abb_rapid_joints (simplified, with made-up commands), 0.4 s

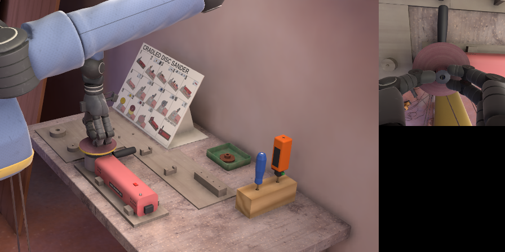R joints 103 11 -118 126 -65 -4 -58, 507 23 104, 1 -5 -100, -19 -98 5, 19, tips 0 -22 158, 15 19 161, -15 19 160. Torso joints 781. Base. Camera -508 -1361 1026, 65 62 -45, 71 -71 5
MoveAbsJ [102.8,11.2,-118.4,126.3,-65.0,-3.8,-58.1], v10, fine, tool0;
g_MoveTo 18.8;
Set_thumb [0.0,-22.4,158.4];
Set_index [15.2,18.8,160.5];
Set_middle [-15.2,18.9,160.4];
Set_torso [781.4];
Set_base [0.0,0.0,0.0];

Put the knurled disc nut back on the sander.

MoveAbsJ [100.3,13.4,-115.8,125.2,-67.0,-2.2,-13.1], v30, fine, tool0;
g_MoveTo 3.9;
Set_thumb [0.0,-17.8,157.0];
Set_index [15.2,12.6,157.6];
Set_middle [-15.2,14.8,158.3];
Set_base [-0.1,0.0,0.0];
